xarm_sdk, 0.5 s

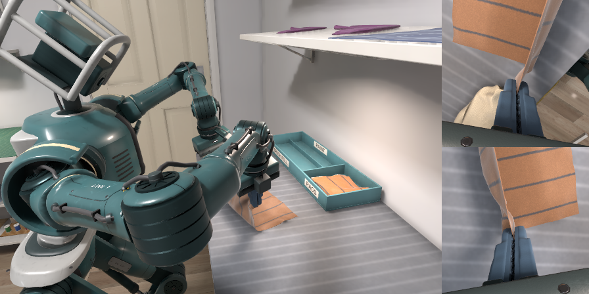R 442 -122 95, 9 30 -95, 93 30 19, 2. L 375 97 93, 14 16 -98, -94 -30 -18, 2. Base. Camera 303 -709 498, 10 92 -39, 99 -13 -7
right.set_servo_cartesian([441.9, -122.3, 94.5, 168.9, -14.4, 110.7])
right.set_gripper_position(14)
left.set_servo_cartesian([375.3, 96.8, 93.4, -169.4, 6.3, -70.9])
left.set_gripper_position(13)
base.move(0.0, 0.0, 0.0)

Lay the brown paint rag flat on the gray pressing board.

right.set_servo_cartesian([474.2, -111.3, 77.5, 179.6, -14.6, 108.1])
right.set_gripper_position(3)
left.set_servo_cartesian([408.2, 108.0, 77.1, -180.0, 6.4, -72.1])
left.set_gripper_position(1)
base.move(-0.1, 0.0, 0.0)
